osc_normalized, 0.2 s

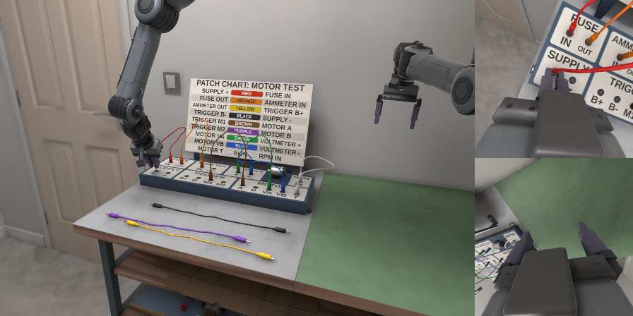R 369 -78 1121, 0 2 -100, 1 -100 -2, 94. L 10 654 943, 52 26 -81, 43 -90 -2, 12. Base. Camera -732 -156 1353, 80 49 -34, 52 -85 1

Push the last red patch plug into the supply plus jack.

[0.000, 0.000, 0.000, 0.000, 0.000, 0.000, -1.00, -0.001, -0.005, -0.029, 0.000, 0.000, 0.000, 1.00, 0.000, 0.000, 0.000]
